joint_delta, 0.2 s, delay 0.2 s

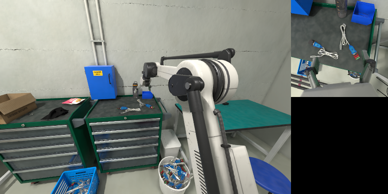R joints 0 33 92 8 62 163, 900 30 1062, 47 12 -88, 26 -97 0, 126. Torso joints 146. Base. Head -12 23. Camera 71 180 1359, 90 -19 -39, -21 -98 0

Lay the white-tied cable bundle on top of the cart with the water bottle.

done
